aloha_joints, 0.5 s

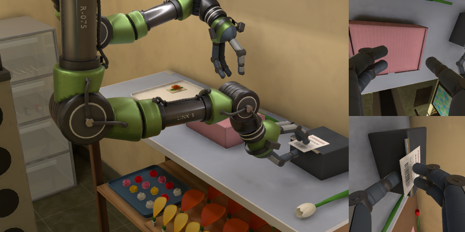R joints 10 -14 102 1 -62 -3, 541 -295 78, 91 -12 -40, 40 -5 91, 17, tips 0 -17 145, 12 16 147, -12 17 147. L joints -7 23 80 59 -90 102, 605 14 178, 2 -34 -94, -3 -94 34, 55, tips 0 36 145, 12 -35 147, -12 -36 147. Torso joints 715. Base. Camera -326 -1044 651, 52 76 -40, 81 -58 -4
[-0.123, 0.397, 1.395, 1.034, -1.574, 1.786, 0.43, 0.000, 0.036, 0.145, 0.012, -0.035, 0.147, -0.012, -0.036, 0.147, 0.176, -0.238, 1.773, 0.022, -1.075, -0.050, 0.13, 0.000, -0.017, 0.145, 0.012, 0.016, 0.147, -0.012, 0.017, 0.147, 0.715, 0.000, 0.000, 0.000]

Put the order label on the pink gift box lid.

[-0.123, 0.397, 1.395, 1.034, -1.574, 1.786, 0.43, 0.000, 0.037, 0.145, 0.012, -0.035, 0.147, -0.012, -0.035, 0.147, 0.176, -0.237, 1.773, 0.022, -1.076, -0.050, 0.01, 0.000, -0.010, 0.145, 0.012, 0.007, 0.147, -0.012, 0.008, 0.147, 0.715, 0.000, 0.000, 0.000]
